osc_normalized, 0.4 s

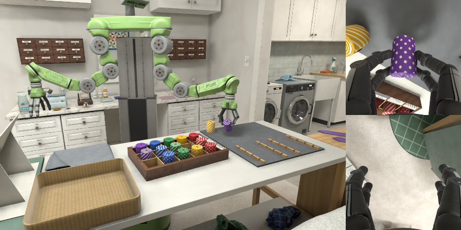R 181 -557 180, 0 0 -100, 100 1 0, 126, tips 18 -74 147, 18 74 147, -18 74 147, -18 -74 147. L 218 596 96, 7 -5 -100, 50 86 0, 37, tips 19 27 146, 18 -26 146, -18 -26 146, -18 27 146. Base. Camera 1569 247 535, -96 1 -27, 1 100 -1

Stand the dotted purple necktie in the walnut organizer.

[0.000, 0.000, 0.000, 0.000, 0.000, 0.000, -1.00, 0.000, 0.000, 0.000, 0.000, 0.000, 0.000, 0.000, 0.000, 0.000, 0.000, 0.000, 0.000, 0.048, 0.026, 0.002, -0.231, -0.365, -0.144, 0.65, 0.000, 0.000, 0.000, 0.000, 0.000, 0.000, 0.000, 0.000, 0.000, 0.000, 0.000, 0.000, 0.000, 0.000, 0.000]
